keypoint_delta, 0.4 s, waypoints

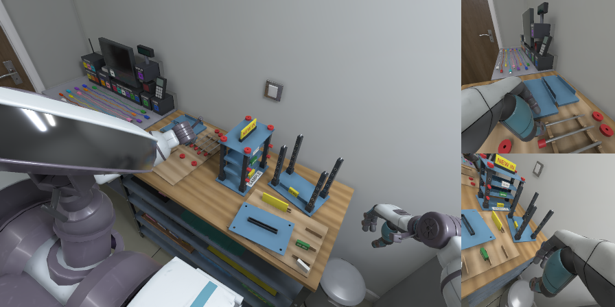R 492 694 402, -1 100 1, 4 -1 100, 33, tips 22 31 154, 33 84 155, 9 84 154. L -172 820 1002, 33 85 41, 78 0 -62, 10, tips 21 -37 153, 24 -79 154, 8 -54 93. Base. Camera 890, 3 67 74, 100 -5 0

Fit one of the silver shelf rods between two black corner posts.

R500500499500499496500499505t500500500i500500500m500500500 L498540499504499497497499503t500500500i500500500m500500500 B500500500
